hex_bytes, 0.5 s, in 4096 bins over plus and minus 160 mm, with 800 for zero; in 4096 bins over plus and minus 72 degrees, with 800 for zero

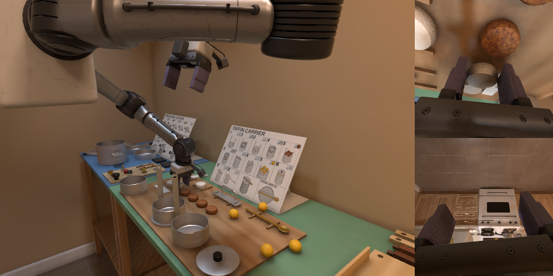R -60 -2 623, -29 93 -20, 71 7 -70, 94. L -128 422 1016, -15 98 15, -70 0 -72, 46. Base. Camera 1331, -1 21 98, 100 3 0

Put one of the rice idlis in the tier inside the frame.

800800800800800800000CA686F45A7FF7FF7FB87F800800800
